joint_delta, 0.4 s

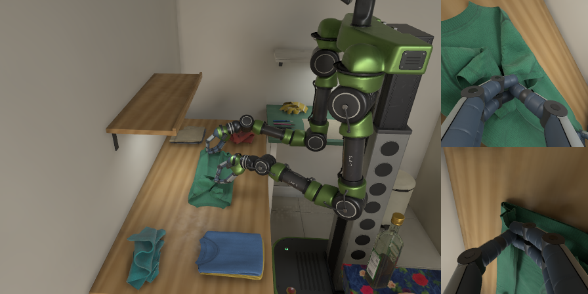R joints 11 -8 110 50 -36 130, 589 -231 34, 59 17 -79, -76 -23 -62, 0, tips 0 -6 145, 12 2 147, -12 3 147. L joints -30 -16 117 -11 -21 161, 519 31 51, 73 0 -68, 50 -67 54, 0, tips 0 2 145, 12 -4 146, -12 -6 147. Torso joints 568. Base. Camera 395 1179 891, 8 -86 -51, -100 -9 -1

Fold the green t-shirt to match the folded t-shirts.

R503488509507500491501t500525485i500479489m500479488 L498497497492506508500t500477485i500518490m500519490 B500500500
